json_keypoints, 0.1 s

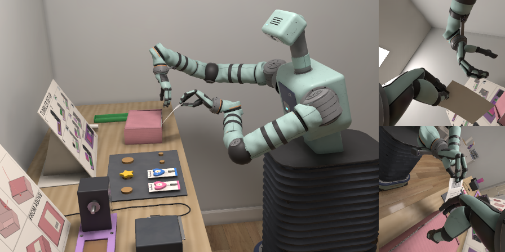R 603 -220 146, 17 -11 -98, -24 96 -14, 49, tips 13 8 105, 18 70 105, 3 71 105. L 538 -100 171, 95 6 -30, -31 14 -94, 0, tips 12 -36 103, 18 -42 105, 4 -44 105. Base. Camera 707 1506 690, -11 -93 -36, -99 13 -3
{"right": {"points": [583.1, -206.9, 263.3, 611.5, -252.9, 150.7, 595.0, -186.3, 140.7], "thumb": [13.0, 8.5, 104.6], "index": [17.7, 70.1, 105.5], "middle": [3.3, 70.8, 105.3]}, "left": {"points": [423.9, -108.2, 206.9, 535.0, -99.0, 161.4, 541.2, -101.9, 180.2], "thumb": [11.9, -36.3, 103.1], "index": [17.7, -41.5, 105.3], "middle": [3.9, -44.0, 104.7]}, "base": [0.0, 0.0, 0.000]}

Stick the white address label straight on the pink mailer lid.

{"right": {"points": [582.1, -205.7, 264.2, 610.5, -251.8, 151.6, 594.0, -185.0, 141.6], "thumb": [13.1, 8.1, 104.6], "index": [17.7, 70.3, 105.5], "middle": [3.4, 71.4, 105.3]}, "left": {"points": [422.8, -107.0, 207.6, 534.0, -97.9, 162.1, 540.1, -100.7, 181.0], "thumb": [17.8, -67.3, 83.1], "index": [14.6, -14.5, 87.6], "middle": [4.3, -30.1, 95.8]}, "base": [3.2, -4.1, 0.000]}
